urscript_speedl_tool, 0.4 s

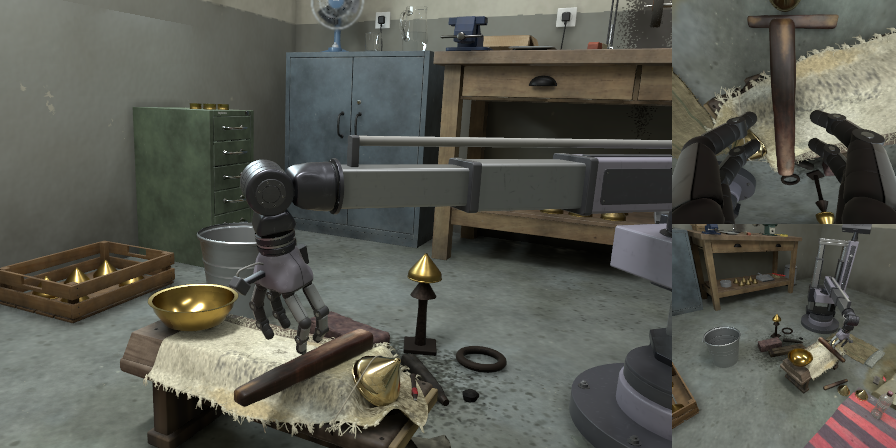R -58 362 839, 16 97 16, -73 0 68, 59, tips 18 -38 147, 18 37 146, -18 37 146, -18 -37 146. Camera 662, 1 21 98, 100 -3 0

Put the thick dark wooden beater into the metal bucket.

speedl(in_tool([0.024, 0.001, 0.099, 0.00, 0.03, 0.00]), a=5)
rq_move(136)
set_thumb([0.000, 0.000, 0.000])
set_index([0.000, 0.000, 0.000])
set_middle([0.000, 0.000, 0.000])
set_ring([0.000, 0.000, 0.000])
